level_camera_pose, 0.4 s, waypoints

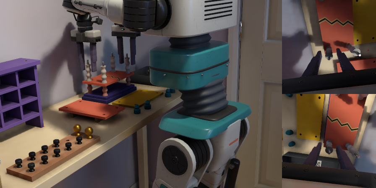R -77 367 1722, 0 100 0, -86 0 52, 52. L -244 367 1609, 0 100 0, 85 0 -52, 52. Base. Camera 510, -1 29 96, 100 4 0
R481592680500600500414500552052 L439592652500600500585500448052 B500500500

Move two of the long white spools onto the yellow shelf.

R481592681500600500415500552012 L439592652500600500585500448012
